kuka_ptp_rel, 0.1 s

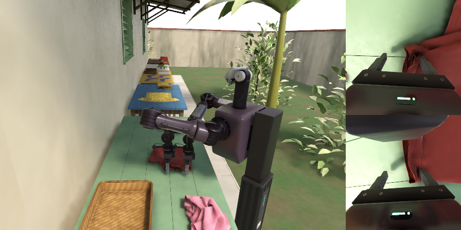R joints 97 -11 -108 101 -63 3 161, 281 139 826, -4 10 -99, 65 -75 -10, 89. L joints 110 44 -129 120 -67 5 22, 372 212 827, -10 5 -99, 65 -75 -10, 92. Torso joints 680. Base. Camera -451 1049 1625, 65 -68 -35, -72 -70 3

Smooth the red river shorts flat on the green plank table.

R: PTP_REL {A1 -0.11, A2 0.08, A3 0.09, A4 0.09, A5 0.18, A6 -0.10, A7 0.01}
R: GRIP(84.9)
L: PTP_REL {A1 -0.01, A2 -0.03, A3 -0.10, A4 0.11, A5 -0.21, A6 -0.07, A7 0.10}
L: GRIP(85.6)
